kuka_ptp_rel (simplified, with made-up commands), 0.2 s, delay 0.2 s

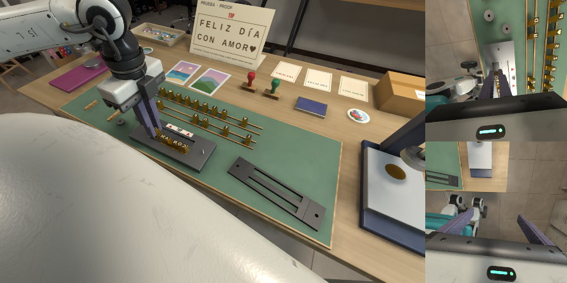R joints 169 70 -125 118 -49 115 -131, 270 -336 1039, 0 0 -100, 0 -100 0, 128. L joints 111 89 -100 136 -82 97 -36, 290 346 831, 0 0 -100, 99 12 0, 13. Torso joints 218. Base. Head 35 53. Camera 131 43 1179, 49 35 -80, 58 -82 0

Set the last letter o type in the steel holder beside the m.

L: PTP_REL {A1 -0.06, A2 -0.01, A3 -0.05, A4 -0.01, A5 -0.08, A6 -0.08, A7 -0.01}
L: GRIP(8.0)
